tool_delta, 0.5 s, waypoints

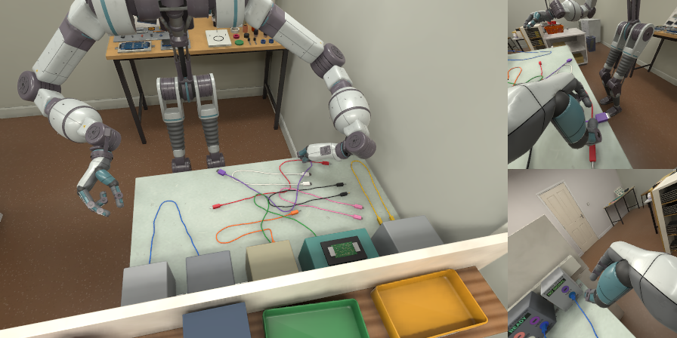R -407 782 498, 66 44 -62, -68 -1 -73, 12, tips 22 35 153, 23 80 155, 8 55 93. L 282 914 851, -5 89 46, 99 0 11, 17, tips 24 -32 133, 26 -84 135, 9 -55 93. Base. Camera 943, 3 76 65, 100 -4 0

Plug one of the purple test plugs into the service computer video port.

R500500500500500500501t500499501i500501500m500500500 L510499523500500500501t500500500i500500500m500500499 B500500500
